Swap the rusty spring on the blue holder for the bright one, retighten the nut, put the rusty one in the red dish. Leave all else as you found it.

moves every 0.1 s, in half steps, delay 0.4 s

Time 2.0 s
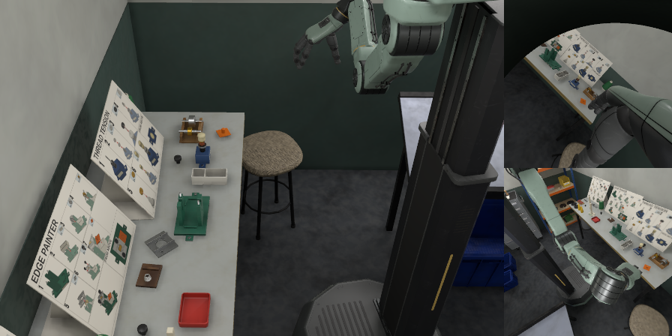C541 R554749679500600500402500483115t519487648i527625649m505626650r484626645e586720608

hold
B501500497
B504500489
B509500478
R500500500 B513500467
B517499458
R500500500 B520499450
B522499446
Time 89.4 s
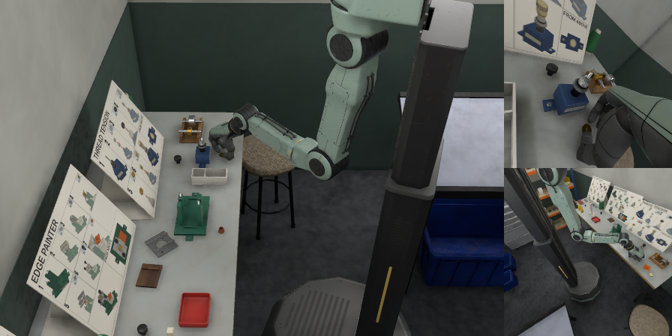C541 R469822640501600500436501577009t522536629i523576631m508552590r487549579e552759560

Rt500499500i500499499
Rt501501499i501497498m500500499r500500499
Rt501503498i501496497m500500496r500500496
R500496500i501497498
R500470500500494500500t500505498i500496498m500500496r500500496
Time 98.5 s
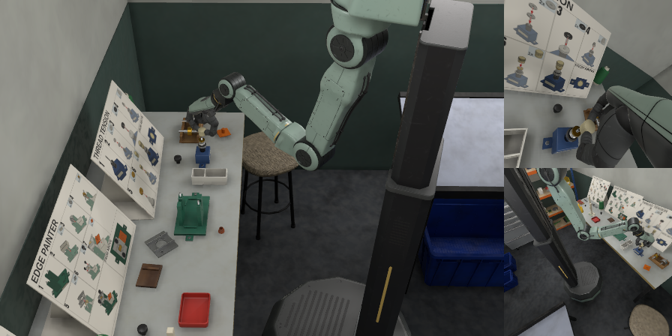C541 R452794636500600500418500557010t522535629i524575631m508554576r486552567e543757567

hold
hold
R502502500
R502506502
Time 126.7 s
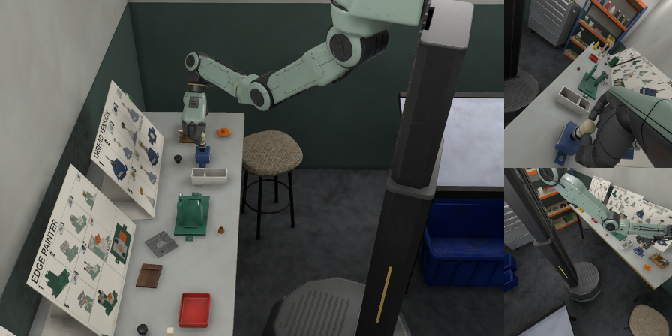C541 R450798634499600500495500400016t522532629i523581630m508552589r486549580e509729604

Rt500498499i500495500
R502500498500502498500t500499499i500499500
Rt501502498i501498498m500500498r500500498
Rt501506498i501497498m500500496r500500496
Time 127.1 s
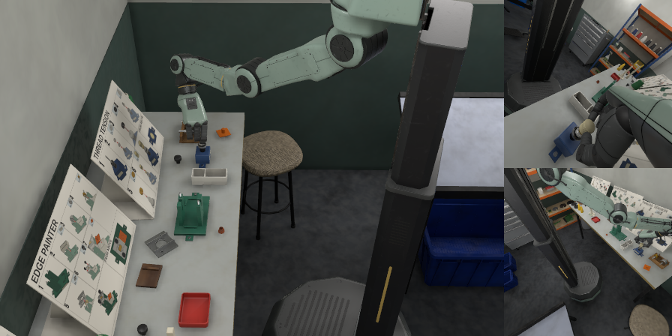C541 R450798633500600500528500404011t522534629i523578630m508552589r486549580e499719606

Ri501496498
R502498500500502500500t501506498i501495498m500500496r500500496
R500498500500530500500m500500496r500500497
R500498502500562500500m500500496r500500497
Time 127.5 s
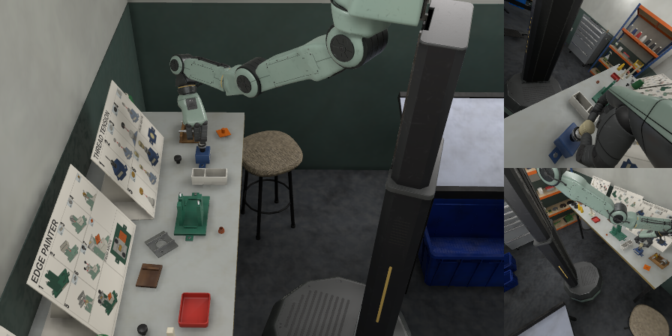C541 R450798633500600500527500404011t522534629i524576630m508552588r486549579e499719606

R503500504500578502500m500500496r500501497
R503500504500584502500m500500496r500501497
R502498502500584502500
R502500502500586502500m500501497r500501497
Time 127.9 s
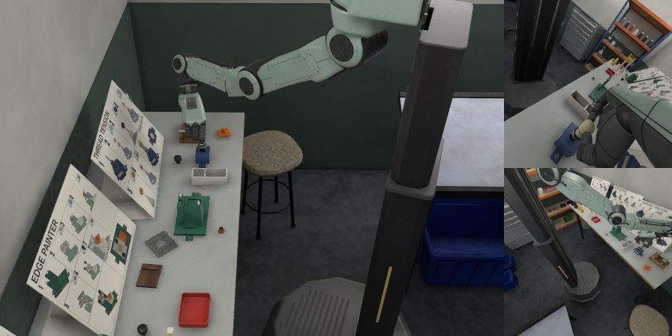C541 R450798633501600500511500401010t522535629i524575630m508552583r486549574e501721606

R502500502500588502500
R504498499500586502500
R504500499500586502500m500501498r500501498
R502500500500584502500
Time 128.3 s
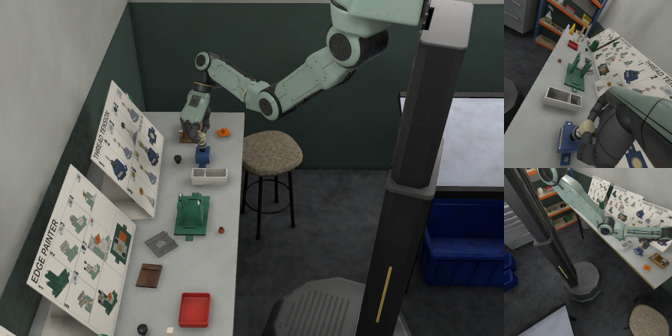C541 R450798634501600500450501413010t522535629i524576630m508552579r486550571e516736600

R504498497500580502500
R504498497500576502500
R502500498502572500500
R502498498502568500500
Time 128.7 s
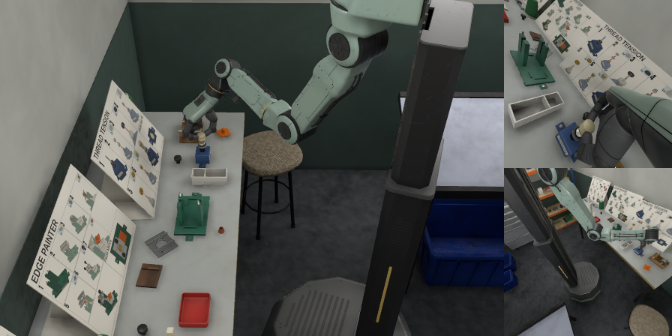C541 R451798635501600500407501463010t522535629i524576630m508554576r486551568e530748588

R501498496502564502500
R501498496502562502500
R501498496502560500500
R499498496502560500500
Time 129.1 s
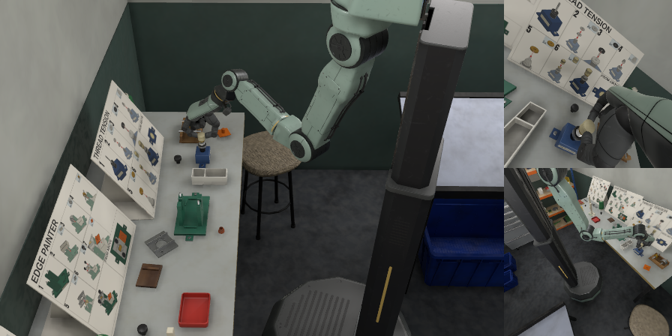C541 R452798635501600499402501519011t522535628i524576630m508554575r486551567e539755574

R499498496502560500500
R499498496502560500500
R499498496502560500500
R499498496502562500500
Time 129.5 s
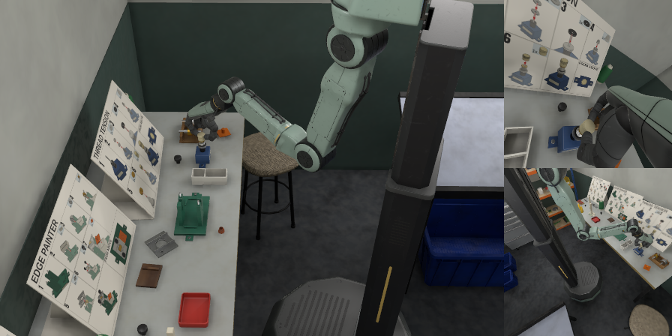C541 R452798635500600499421501562011t522535628i524576630m508554575r486551567e543757567

R499498496500564500500
R497498496500566500500
R497498496502572498500
R497498496500576498500
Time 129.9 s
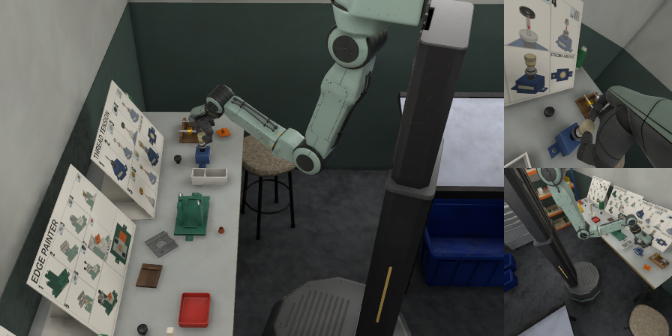C541 R453798634500600499457500590011t522536628i524576630m508554575r486551567e542757564

R497498496500580498500
R498498498500582498500
R496498499500582498500
R496498499500582498500
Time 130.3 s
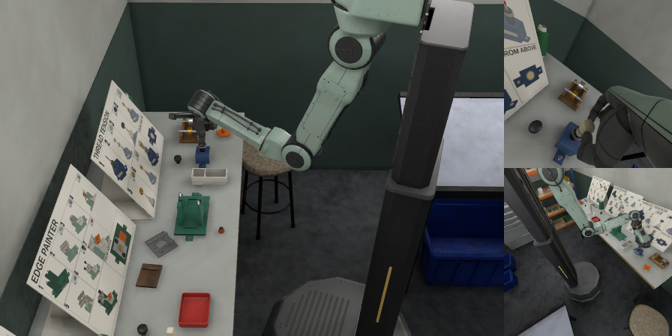C541 R453798634499600500509500600011t522536628i524576630m508554575r486551567e533755565

R498498498500564498500t501502499i500497499
R498498500500530498500t500500501i500499500
R500498502498488500500t500499500i500501500
R501498504498448500500t500499500
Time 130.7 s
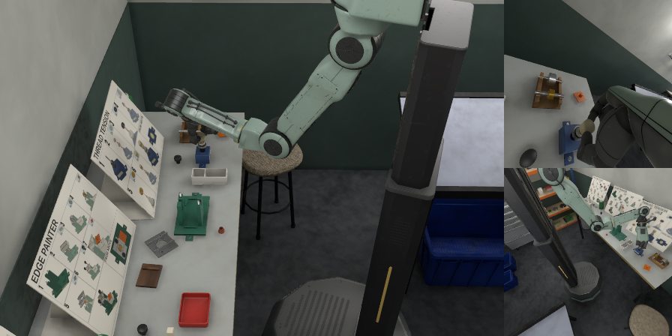C541 R453798633499600500566500575010t522536628i524576630m508554575r486551567e517748571

R501500504500424500500t500499499i500501499
R502500502502418500500t500498500
R502502502500418500500t500497500i500503500
R501502504500420502500t500497500
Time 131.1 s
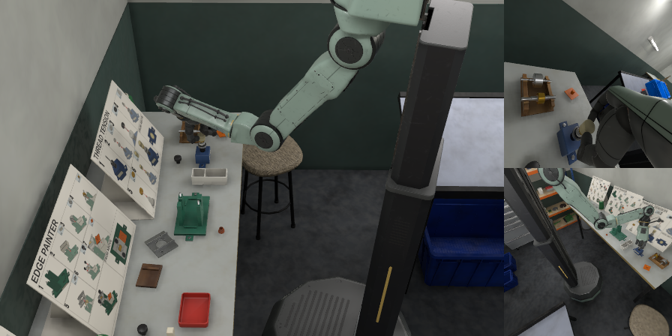C541 R452798633499600500572501569012t522534629i524577630m508554575r486551567e511744574

R501500504500422502500t500499500m500500501r500500501
R500500502500426502500i499501500m500499506r500498506
R498500500500432502500m500499507r500497508
R498500502500436502500m500500507r500497508
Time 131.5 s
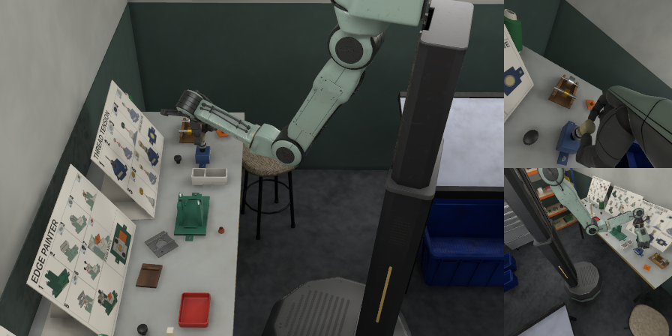C541 R453798634501600499519501598016t522532629i524579630m508554575r486551567e526752568

R498500502501438504500i500500501m500500507r500499506
R498500502501440504500m500500506r500500504
R498500502500440502500m500499505r500500503
R498500500500440502500
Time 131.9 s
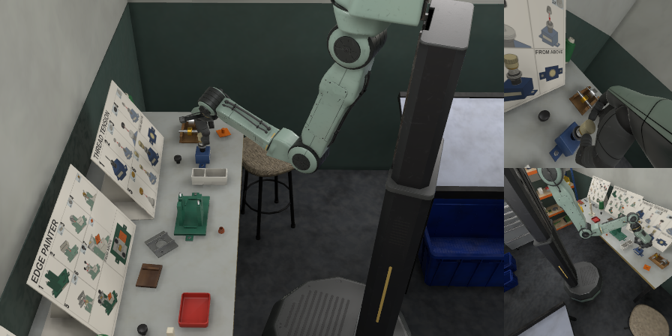C541 R452798634501600499464501593017t522531629i523581630m508553581r486549574e538757564

R498500500498442502500r500500501
R498500500498442500500
R498500502500440500500
R496498503500438502500
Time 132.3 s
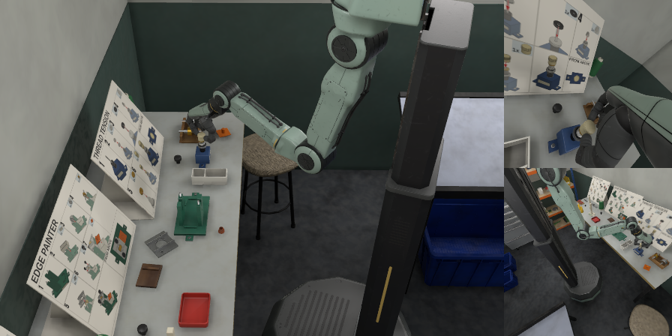C541 R452798635501600500426500567016t522531629i523581631m508552588r486548579e543757565

R498500500498434500500
R498500500498430500500
R496500501498428500500
R496498499498422498500
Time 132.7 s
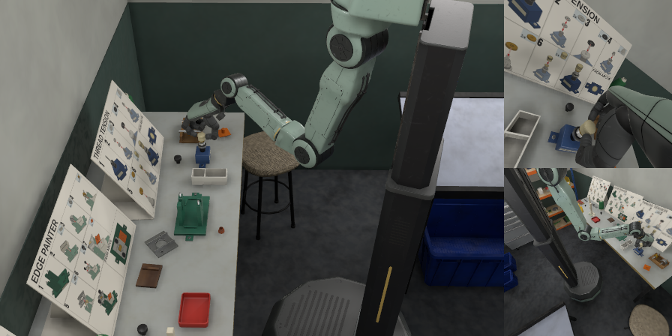C541 R452798635500600501404500527016t522531629i523581631m508552589r486548580e542756570

R498498498498418498500
R498498498498416498500
R497498496498416498500
R497498496498414498500
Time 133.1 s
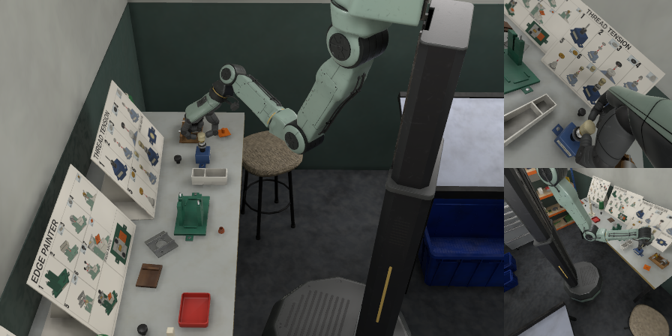C541 R451798635500600501404500472016t522531629i523581631m508552589r486548580e535752581

R499498496500414498500
R499498496500416498500
R499498496500418498500
R501498496500418498500
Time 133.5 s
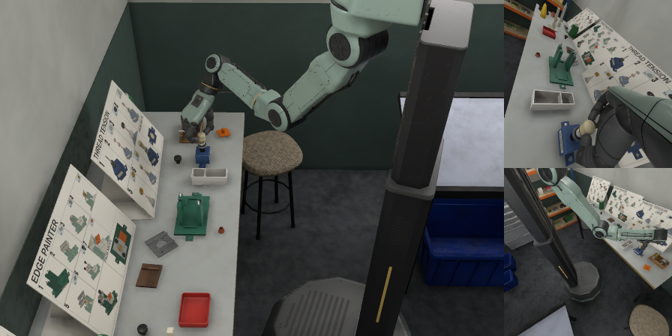C541 R450798634500600501441500420016t522531629i523581631m508552589r486548580e523742595

R501498496499428496500t500502500i500497500
R499496496501460496500t500505500i500495500
R500496498502488498500i501495500
Ri501495500
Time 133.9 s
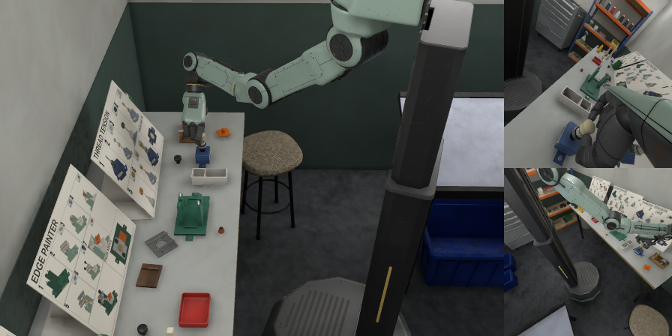C541 R450798634499600500501500400016t522531629i523581631m508552589r486548580e508728604

Rt501498499i500499499
Rt501501498i500497498r500500499
Rt501504498i500496497m500500497r500500497
Rt501506498i501495497m500500496r500500496
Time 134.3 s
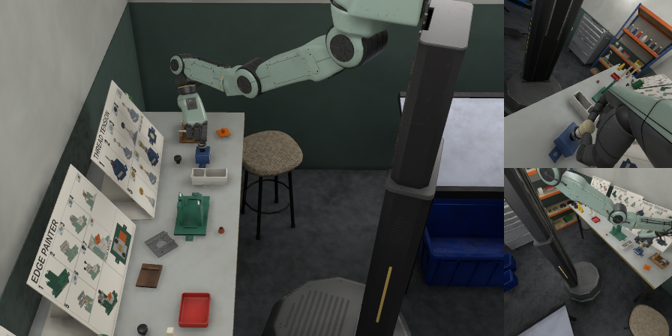C541 R450798633500600500527500404011t521534629i524577631m508552589r486548580e499719606

Ri501495498
R502500500500512500500t501505498i501494498m500500496r500500497
R500500502500544500500m500500496r500500497
R500500502500570500500m500500496r500500497
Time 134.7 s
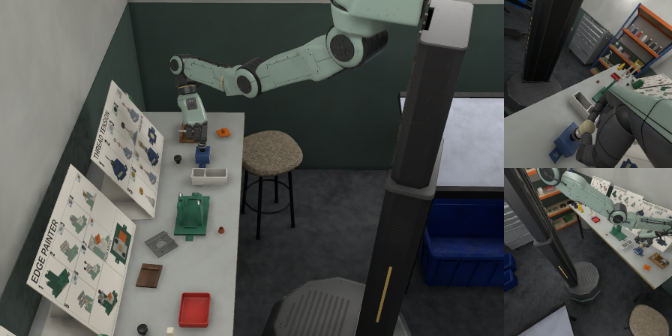C541 R450798633500600500527500404011t522534628i524576630m508552587r486548578e499719606

R502500502500580500500m500500496r500501497
R502500502500584502500m500500496r500501497
R502500502500586502500
R502500502500586502500m500501497r500501497
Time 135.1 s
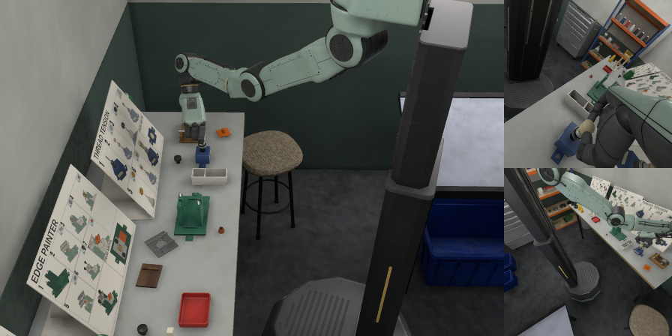C541 R450798633501600501505500400010t522535628i524576630m508552582r486548574e502722606

R502500502500586502500
R504500499500588502500
R504500499500586502500m500501499r500502499
R504500499500584502500
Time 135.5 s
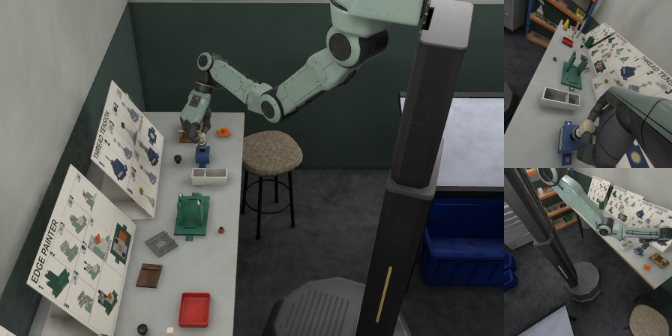C541 R450798634501600500444501417010t522535628i524576631m508552578r486549570e518737599

R504500497500578502500
R502500498502574502500
R502500498502572502500
R502500498502566502500
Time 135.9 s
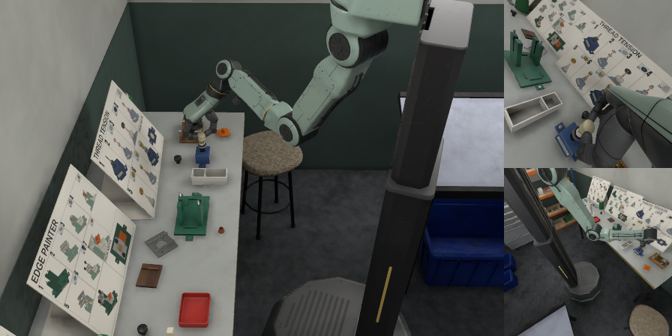C541 R451798635501600499405501469010t522535628i524576631m508554576r486551568e531749586

R502500498502562500500
R501500496502562500500
R501500496502560500500
R502500498500560500500
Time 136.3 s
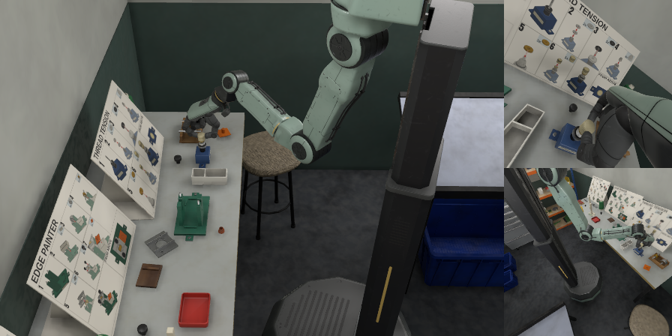C541 R452798635500600499403500524011t522535628i524576631m508554576r486552568e540755573

R499500496500560500500
R499500496502560500500
R499500496502560500500
R499498496502562498500
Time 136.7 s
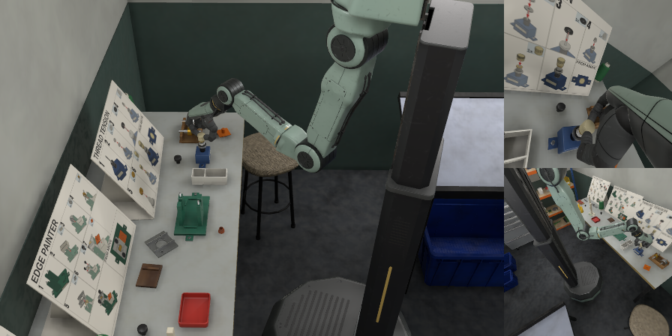C541 R452798635500600499424501565011t522535628i524576631m508554576r486552568e543757566

R499500496500564498500
R499500496500568500500
R499500496502574498500
R497500496500578498500
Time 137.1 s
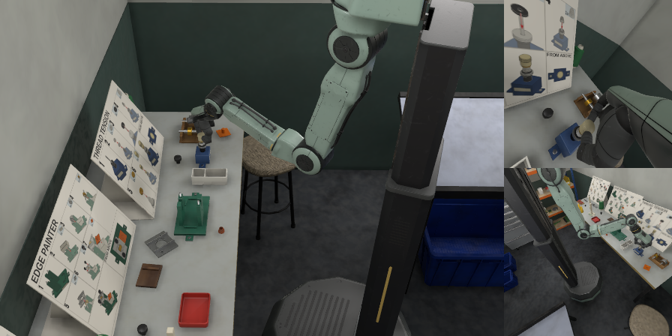C541 R453798634499600499462500593011t522535628i524576631m508554576r486552568e541757564

R497498496500580498500
R497498496500582498500
R498500498500582498500
R498498498500578498500t500503499i501495498
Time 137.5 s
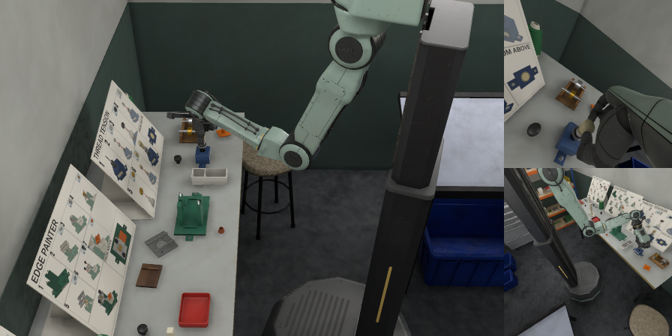C541 R453798634499600500515500599010t522536628i524576631m508554576r486552568e532755566

R498498498498550498500t500501500i500498500
R498500500498514498500t500499500i500501500
R500500502500472498500
R502500502500436500500t501499500
